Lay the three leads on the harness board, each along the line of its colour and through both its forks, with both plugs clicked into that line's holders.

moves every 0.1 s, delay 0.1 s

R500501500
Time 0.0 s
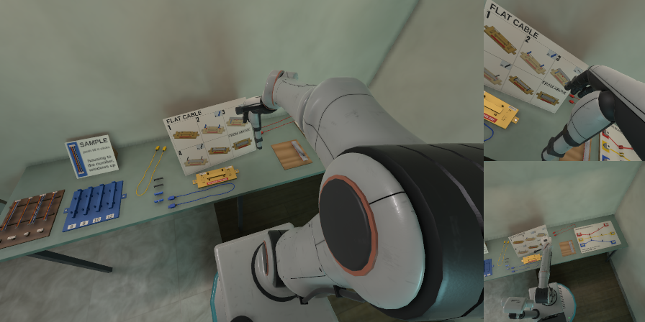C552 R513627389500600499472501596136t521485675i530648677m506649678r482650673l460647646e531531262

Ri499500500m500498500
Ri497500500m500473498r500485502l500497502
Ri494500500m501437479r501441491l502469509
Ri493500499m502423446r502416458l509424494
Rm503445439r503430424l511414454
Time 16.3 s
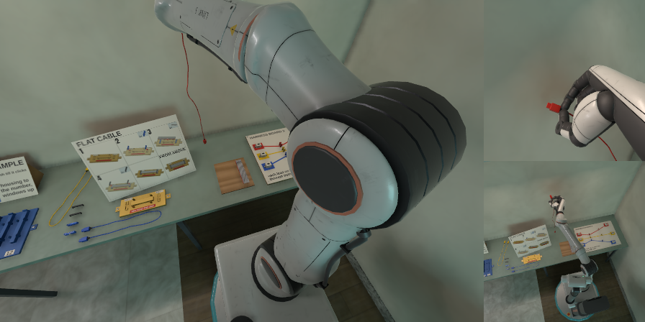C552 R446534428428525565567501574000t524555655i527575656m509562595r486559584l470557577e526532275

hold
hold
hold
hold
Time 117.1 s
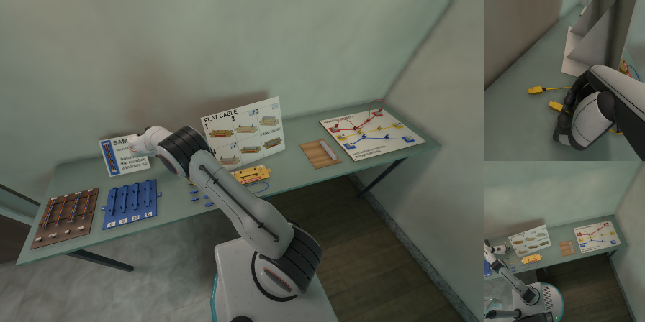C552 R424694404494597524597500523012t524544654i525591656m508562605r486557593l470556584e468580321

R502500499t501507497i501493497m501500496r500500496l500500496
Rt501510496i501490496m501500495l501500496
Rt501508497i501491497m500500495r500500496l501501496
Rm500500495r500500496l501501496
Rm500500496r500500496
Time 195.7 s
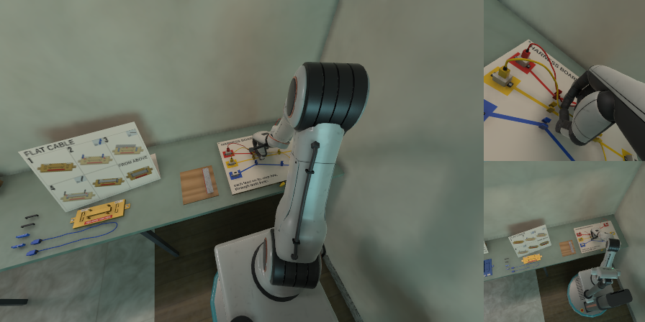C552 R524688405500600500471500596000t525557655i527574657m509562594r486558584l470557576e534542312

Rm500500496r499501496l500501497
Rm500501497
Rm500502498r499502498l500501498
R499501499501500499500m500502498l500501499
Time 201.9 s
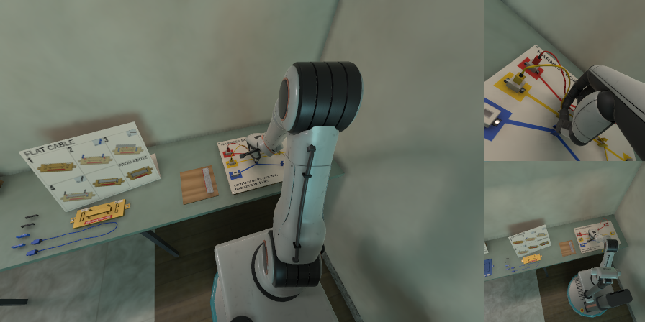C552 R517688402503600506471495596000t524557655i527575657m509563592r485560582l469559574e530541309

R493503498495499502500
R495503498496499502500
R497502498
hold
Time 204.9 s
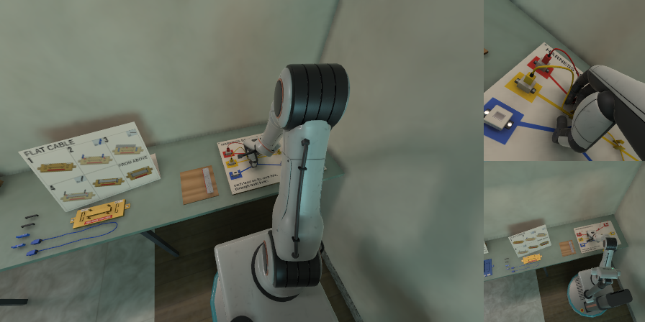C552 R513695401500600500471500596016t524540655i524594656m509562605r486557594l469556582e529544315

hold
R500500500l501499502
hold
Ri500499501
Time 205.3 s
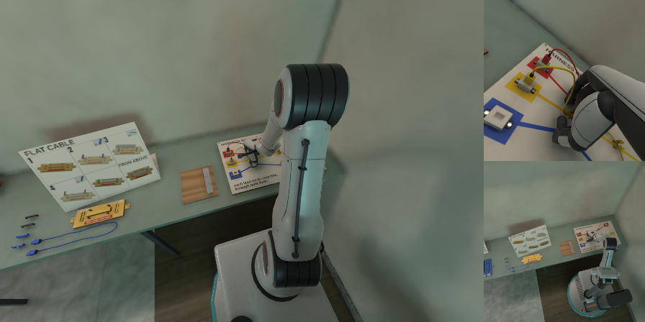C552 R513694401500600500471500596016t524540655i524594656m508562605r486557594l470556584e529544315

R500499499
R500495499
R501491500
R500485500
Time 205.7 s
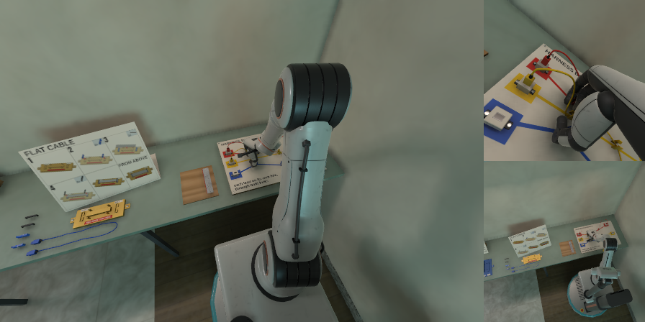C552 R513693401500600500471500596016t524540655i524593657m508562605r486557594l470555585e529544314

R501480500i500499499
R506479501
R512480502
R519485502500500500500
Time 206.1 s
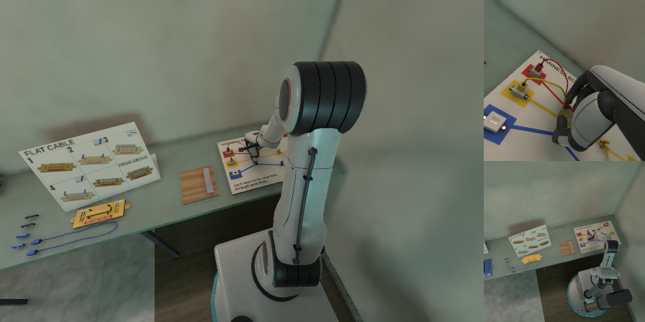C552 R515683402500600500471500596016t524540655i524593657m508562605r486557594l470555585e530540307

R524491500
R527496494499498504500
R530499487498497509500
R538500480496495513500
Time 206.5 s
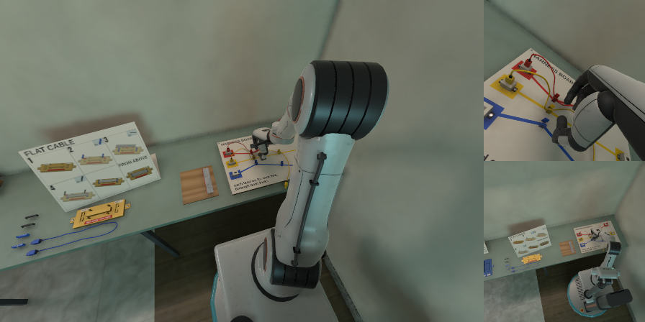C552 R525679400496600499469499595016t524540655i524593657m508562605r486557594l470555585e534538304

R544501476494492516500
R549501473493490517500
R548501473492488517500
R548501474492485515500
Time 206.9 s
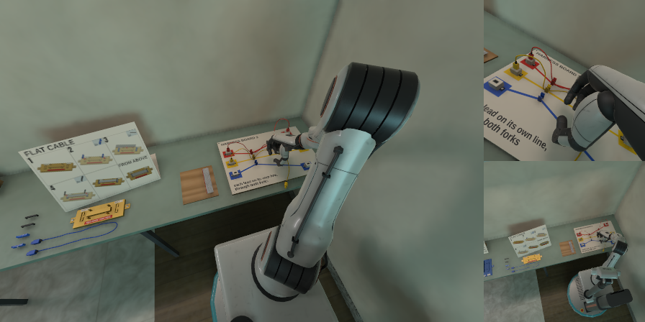C552 R543678389473596490458498591016t524540655i524593657m508562605r486557594l470555585e546541306

R546502475492481513500
R545502475491476511500
R543503476490473508500
R533508482491477504500
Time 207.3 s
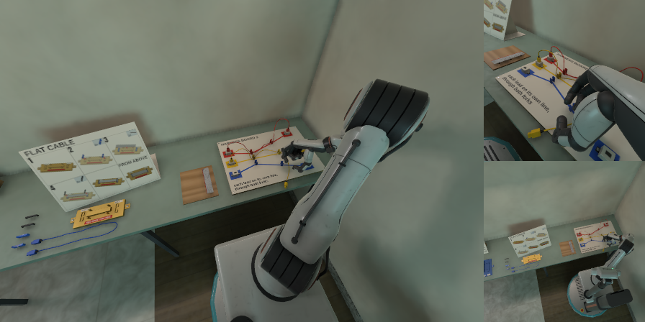C552 R564678376463587466429497570016t524540655i524593657m508562605r486557594l470555585e568556318

R520513489494484502500
R508511495497492500500
hold
hold
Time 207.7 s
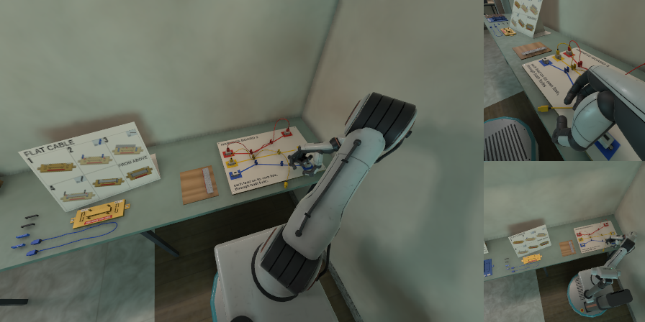C552 R570681372467584456420500560016t524540655i524593657m508562605r486557594l470555585e572563323

R499501501500499500500
hold
hold
hold
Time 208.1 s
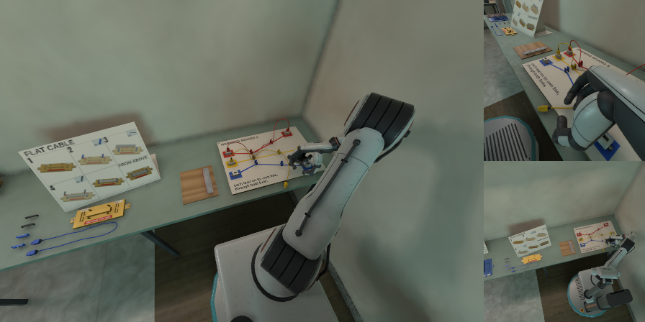C552 R570681372468584456419500559016t524540655i524593657m508562605r486557594l470555585e572563323

hold
hold
R494507499508496498500t500503500i500496500
R488514498516491495500t500505500i500495500
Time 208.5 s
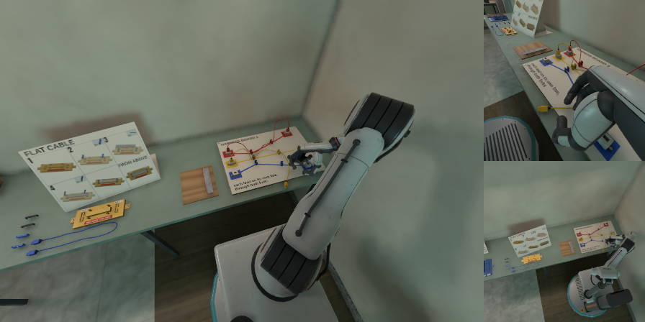C552 R570681373468585457419499558016t524540655i524593657m508562605r486557594l470555585e572563323

R485516498518488493500
R485516499518487492500t500499500i500499500
R485514499518486492500t500500499i500497499m500500499r500500499l500500499
R485512498518485491500t500499500i500498500m501500500r500499500l501500500
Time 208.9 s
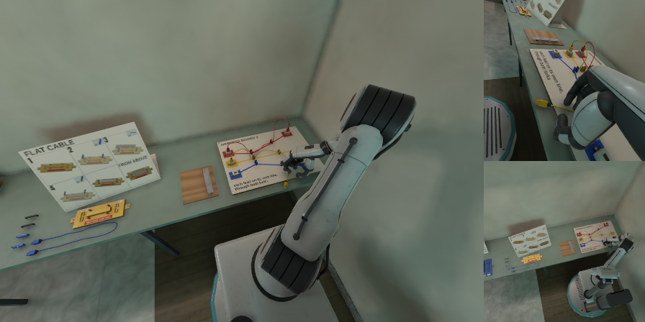C552 R565689373484596477409495541011t524544655i525589657m508562605r486557594l470555585e567558321

R486511498518484490500i500498499l501500500
R486510498516484490500t500503499i501496498m500500498r500500498l500500498
R492508499510490494500t500501500i500499500m499500501r500501500l499500500
R497506499t500504499i500497499m499500499r500501498l500500499
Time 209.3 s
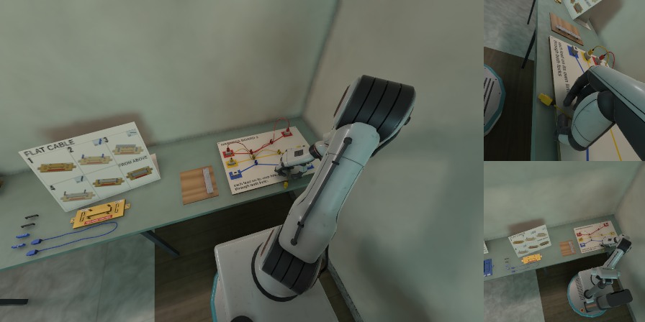C552 R559694373500600499402500519008t525545654i525586655m509562604r486557593l470555583e559551317

R500504500500500501500t500500501i500502501m500500502r500500501l501500501
Rl501500501
hold
Ri499502501
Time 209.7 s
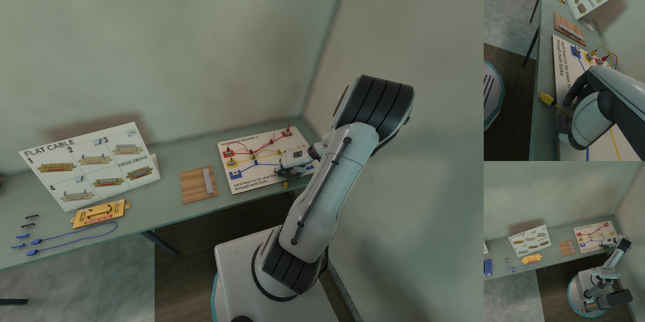C552 R559695374500600500402500518007t525546655i526587656m509561605r486557594l470555584e559551317

Rt500503500i499499501
Rt500505500i500497501
Rt500505500i500496501
Rt500504500i501496501
Rt500503500i501496501
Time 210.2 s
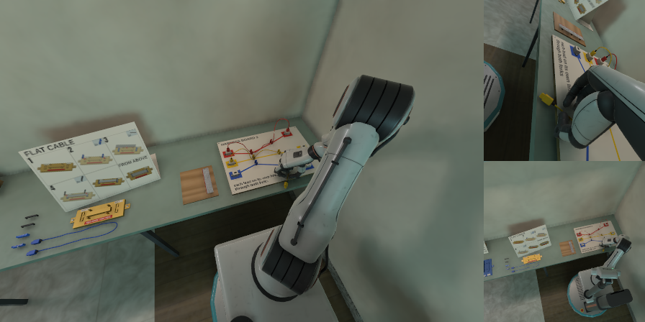C552 R559695374500600500402500518001t525550655i525584656m509561605r486557594l470555585e559551317

Rt500503500i501496501
Rt500503500i500496500
Rt500503500i500495500
Rt500504500
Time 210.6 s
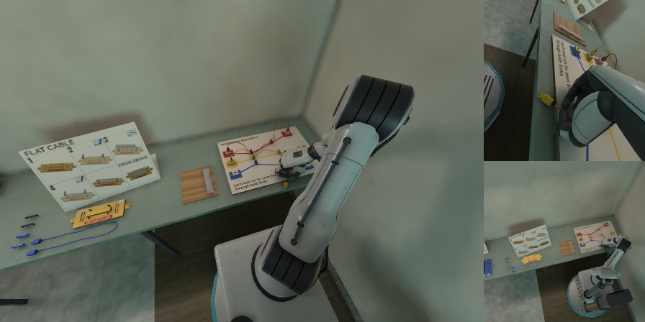C552 R559695374500600500402500518000t525553655i527579656m509561606r486557594l470555585e559551317

Rt500504500i500496501
Rt500504500i500496501
Rt500504499i500496500
Rt500505499i501495499
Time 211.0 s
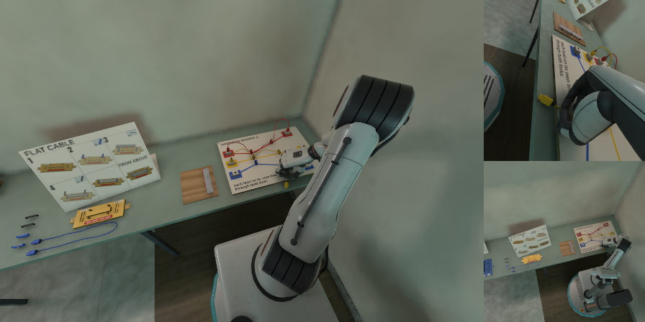C552 R559694374500600500402500518000t524557656i526575657m509561605r486557594l470555585e559551317

Rt500501499i500499500
Rt500504497i500496498m500500498r500500498l500500499
Rt501507496i501493497m500499495r500500496l501500496
Rt501509495i502492496r500500496
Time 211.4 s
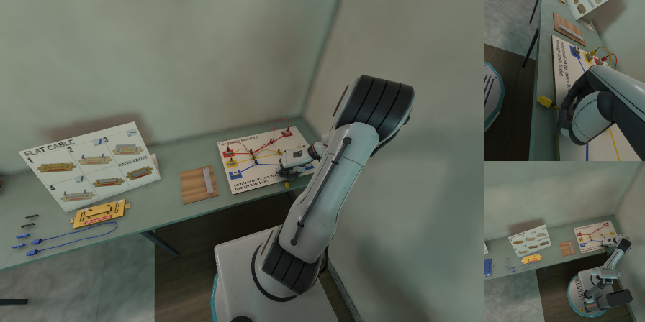C552 R559695374500600500402500518000t525557655i526575657m509561604r486557593l470555584e559551317

R501498500m500500495r500500496l501501496
R501493500501500499500m500500495r500500496l501501496
R501487501502500498500r500500496
R502485503502501497500m500500496r500501496l500501497
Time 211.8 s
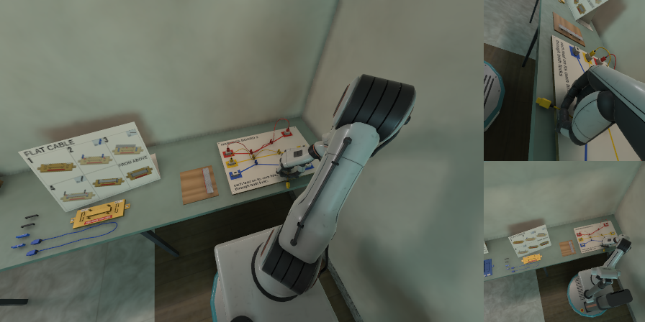C552 R560693374501600501402500518000t525557655i527574657m509561598r486557588l470556579e558550316

R505485510497506493500m500500496r500501496l500501497
R508487516491512490500m500500496r500501496l500501497
R509492520489515489500m500501496r499501496l500501497
R511497522489517488500
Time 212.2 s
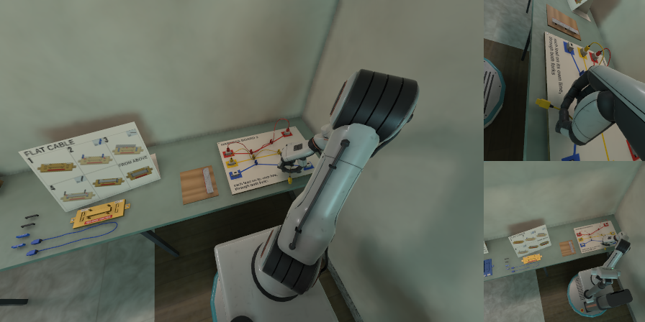C552 R562686378510599496404511526000t525557655i527574657m509561593r486558583l470557575e554547313

R513499522491518488500m500502498r499502498l500501498
R514499522493520488500m500502498l500501499
R515500520495521489500r500502499
R516502520496522489500r500502499
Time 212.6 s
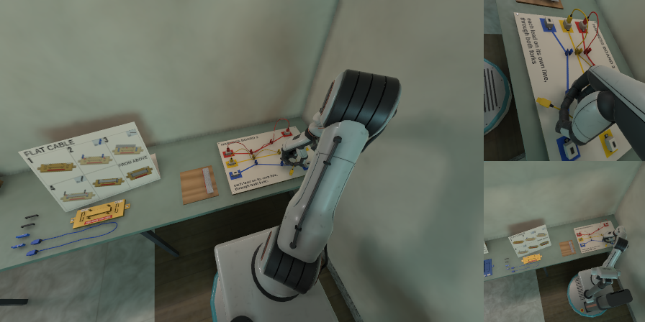C552 R569685386523594476419532548000t525557655i527574657m509563590r486559580l469559573e552549317

R517503519498523489500
R517504517499522490500
R515505513500516493500
R511507509501509496500
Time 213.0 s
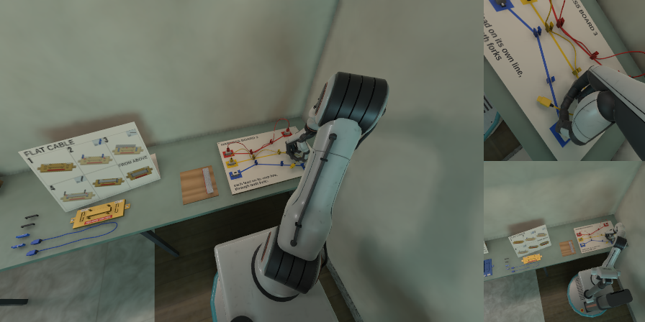C552 R577686394526589462445546570000t525557655i527574657m509564589r486561580l469559572e552552322

R508509504501504498500
R505508501500501499500
R502505500
hold
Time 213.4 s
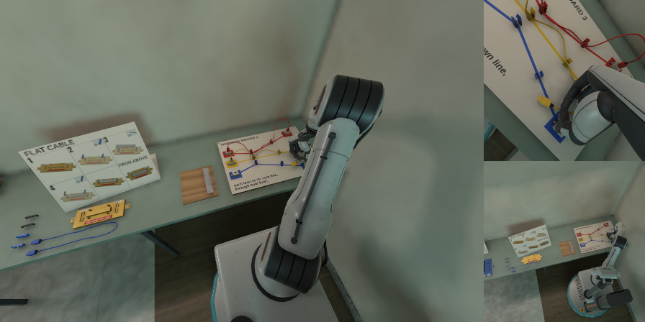C552 R580689396525588459454548575000t525557655i527574657m509564589r486561580l469559572e553554324

hold
hold
hold
R499502501504501498500
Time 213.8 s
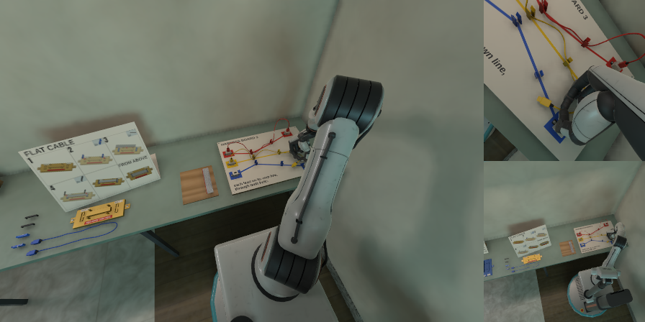C552 R580689396526588459454548574000t525557655i527574657m509564589r486561580l469559572e553555325

R498502503507501496500
R498502504508501495500
R498503505509501495500
R498503503508501495500
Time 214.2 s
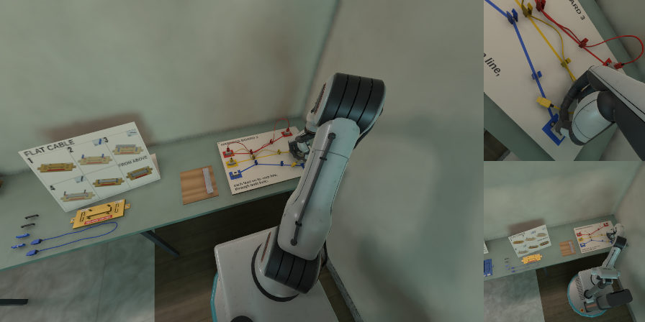C552 R580690398529589466457544579000t525557655i527574657m509564589r486561580l469559572e551552322

R499502500507501496500
hold
hold
hold
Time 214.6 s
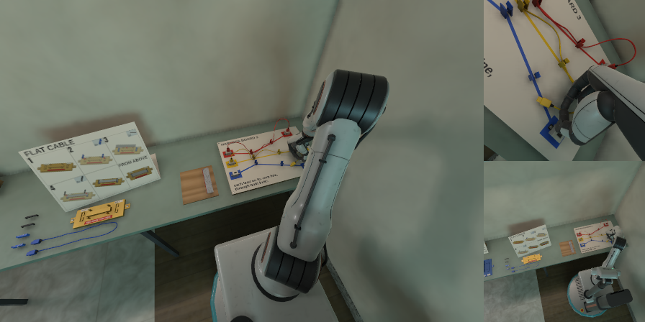C552 R580690399534591474460538583000t525557655i527574657m509564589r486561580l469559572e549549319

hold
Rt500507496i500495497m500500501r500500501l500500501
Rt500498498i499504499m500499507r500497504l502497503
Rt499487499i497514500m500498512r500499507l501498506
Rt500484500i498517500m500499513r500498508l501498507
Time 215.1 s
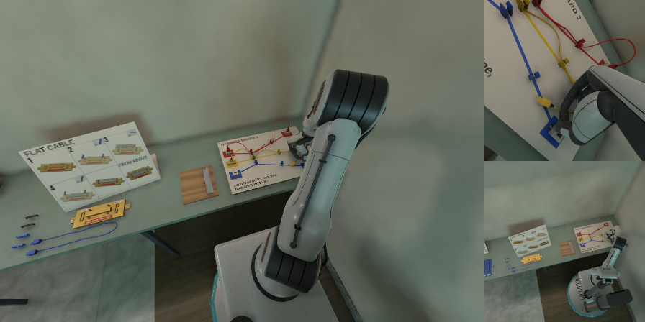C552 R580690399534591474460538583000t525556654i527576656m509563593r486559582l469557574e549549319

Rt499486502i498514501l500499505
Rt500494500i499506500m499499504r500500503
Rt500498500m499500502r500500503l500500502
Rr500500503l501500502
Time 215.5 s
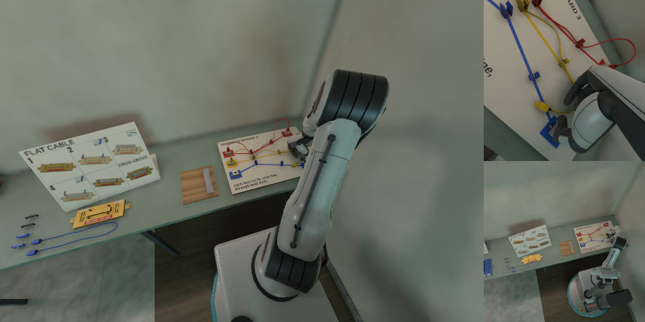C552 R580690399534591474460538583015t524541655i524592657m509562604r486558589l469556580e549549319

Rr500500503l501500502
Rr500499502l501500502
R499500500r500499502l500500502
hold
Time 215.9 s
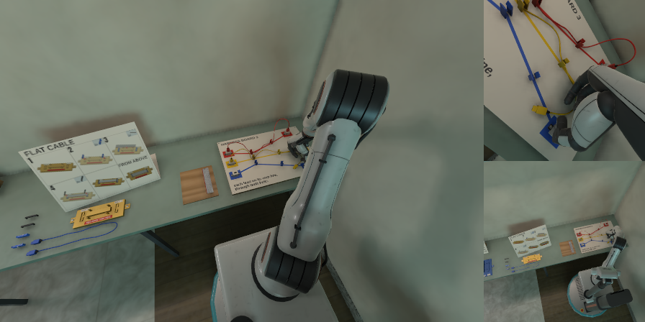C552 R580690399534591474460538583016t524540655i524593656m508562605r486558592l470556583e549549319

R500499500
R500496500
R500491499
R500486499
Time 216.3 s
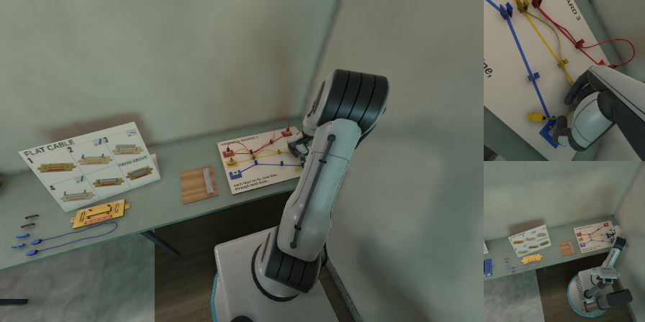C552 R580689399534591474460538583016t524540655i524593656m508562605r486557594l469556584e549549319

R500487497499501503500
R499491494496502509500
R498495490493502516500
R498496487492502523500
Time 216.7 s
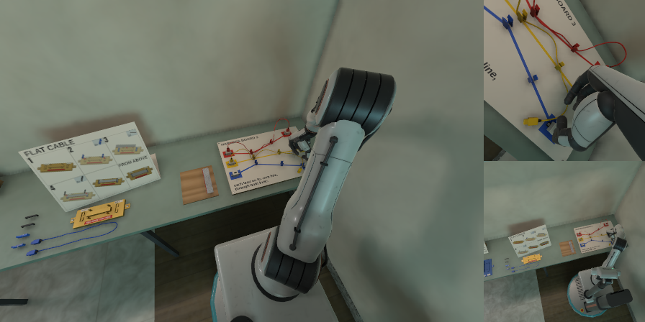C552 R579684398528592472459538583016t524540655i524593656m508562605r486557594l469556584e550548317

R498495485493502528500
R498495484496501530500
R499496484499500531500
R499498484502499531500
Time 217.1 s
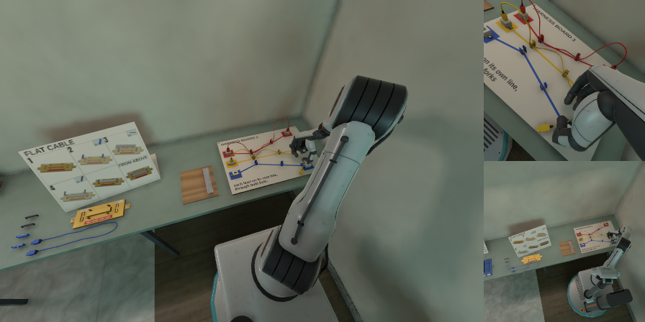C552 R576681391487592463446525580016t524540655i524593656m508562605r486557594l469556584e564555320

R499503485503499527500
R499510490503500518500
R499511494502501511500
hold
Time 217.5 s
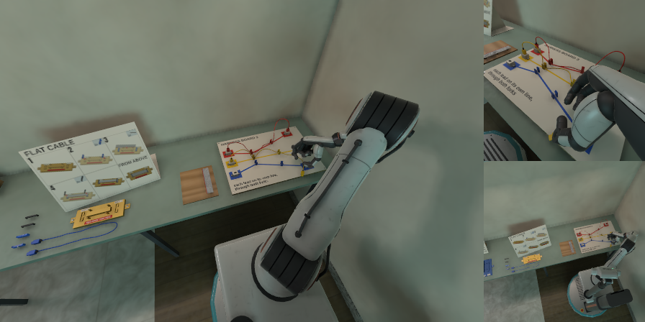C552 R574682386458585468441501580016t524540655i524593656m508562605r486557594l469556584e574564322

R500502499
hold
hold
hold
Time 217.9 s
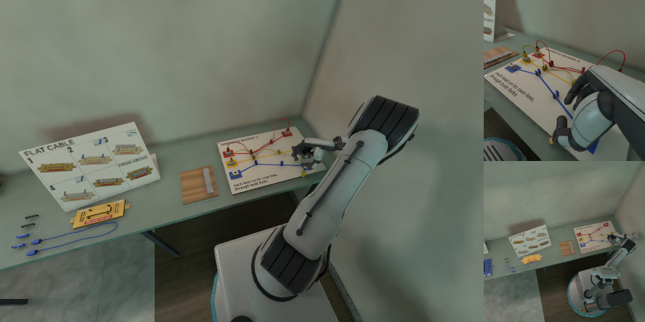C552 R574682386456584468441500581016t524540655i524593656m508562605r486557594l469556584e575565322

hold
hold
hold
hold
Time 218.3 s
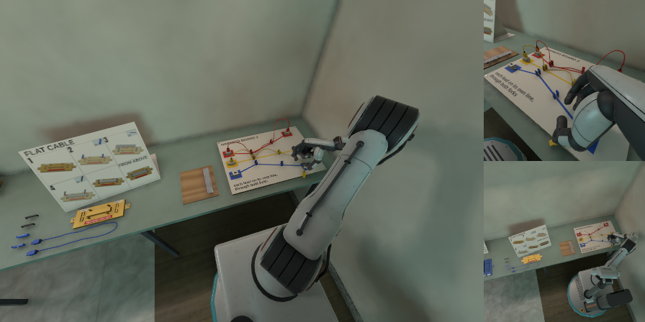C552 R574682386456584468441500581016t524540655i524593656m508562605r486557594l469556584e575565322

hold
R494501498501491499500t500501499i500499499
R489501497501482498500t500506498i501495498m500500498r500500498l501500498
R487502498501476499500t500503499i500498499m501500500r499500500l501500500
